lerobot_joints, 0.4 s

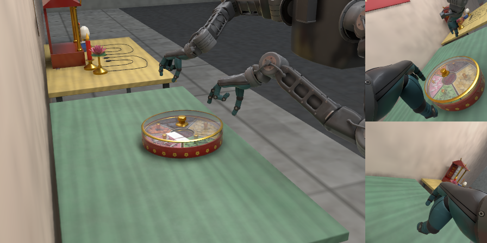R joints 75 85 -98 133 18 -84 117, 465 -420 176, 31 -11 -94, 57 -77 28, 31, tips 15 15 124, 15 79 125, 7 43 74, -10 40 66. L joints 20 36 -50 138 15 -66 28, 402 6 181, 28 -19 -94, -70 63 -34, 51, tips 14 -1 124, 15 -91 125, 6 -44 74, -10 -40 66. Torso joints 378. Base. Camera 903 1156 648, -28 -88 -38, -95 31 -3
{"right_j1.pos": 74.8, "right_j2.pos": 84.7, "right_j3.pos": -97.7, "right_j4.pos": 132.8, "right_j5.pos": 18.5, "right_j6.pos": -84.0, "right_j7.pos": 117.2, "right_grip.pos": 33, "right_thumb_x.pos": 14.8, "right_thumb_y.pos": 14.6, "right_thumb_z.pos": 124.1, "right_index_x.pos": 14.6, "right_index_y.pos": 78.6, "right_index_z.pos": 124.9, "right_middle_x.pos": 6.6, "right_middle_y.pos": 43.2, "right_middle_z.pos": 74.1, "right_ring_x.pos": -9.8, "right_ring_y.pos": 39.9, "right_ring_z.pos": 66.0, "left_j1.pos": 20.5, "left_j2.pos": 36.1, "left_j3.pos": -49.8, "left_j4.pos": 137.9, "left_j5.pos": 15.5, "left_j6.pos": -65.8, "left_j7.pos": 27.5, "left_grip.pos": 54, "left_thumb_x.pos": 14.4, "left_thumb_y.pos": -1.2, "left_thumb_z.pos": 124.5, "left_index_x.pos": 14.6, "left_index_y.pos": -91.4, "left_index_z.pos": 125.1, "left_middle_x.pos": 6.3, "left_middle_y.pos": -43.7, "left_middle_z.pos": 73.9, "left_ring_x.pos": -9.8, "left_ring_y.pos": -40.1, "left_ring_z.pos": 65.7, "t1.pos": 377.8, "forward.pos": 0.0, "left.pos": 0.0, "turn_left.pos": 0.0}

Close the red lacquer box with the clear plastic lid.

{"right_j1.pos": 74.8, "right_j2.pos": 84.7, "right_j3.pos": -97.7, "right_j4.pos": 132.8, "right_j5.pos": 18.4, "right_j6.pos": -84.1, "right_j7.pos": 117.2, "right_grip.pos": 33, "right_thumb_x.pos": 14.9, "right_thumb_y.pos": 13.8, "right_thumb_z.pos": 124.0, "right_index_x.pos": 14.7, "right_index_y.pos": 78.8, "right_index_z.pos": 125.0, "right_middle_x.pos": 6.6, "right_middle_y.pos": 43.2, "right_middle_z.pos": 74.2, "right_ring_x.pos": -9.8, "right_ring_y.pos": 39.9, "right_ring_z.pos": 66.1, "left_j1.pos": 18.9, "left_j2.pos": 39.3, "left_j3.pos": -48.4, "left_j4.pos": 140.2, "left_j5.pos": 16.6, "left_j6.pos": -65.1, "left_j7.pos": 27.7, "left_grip.pos": 53, "left_thumb_x.pos": 14.6, "left_thumb_y.pos": -1.4, "left_thumb_z.pos": 124.5, "left_index_x.pos": 14.7, "left_index_y.pos": -91.5, "left_index_z.pos": 125.1, "left_middle_x.pos": 6.3, "left_middle_y.pos": -43.7, "left_middle_z.pos": 74.1, "left_ring_x.pos": -9.8, "left_ring_y.pos": -40.6, "left_ring_z.pos": 66.0, "t1.pos": 377.8, "forward.pos": 0.0, "left.pos": 0.0, "turn_left.pos": 0.0}
